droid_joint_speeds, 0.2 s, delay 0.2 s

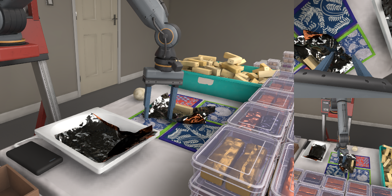R joints -17 46 92 -2 44 62, 655 177 19, -5 -4 -100, -69 -72 6, 76. Torso joints 591. Camera 1018 -476 352, -50 79 -34, 84 55 4

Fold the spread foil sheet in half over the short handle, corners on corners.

[0.00, -0.01, 0.02, 0.01, -0.03, -0.01, 0.41, 0.000]
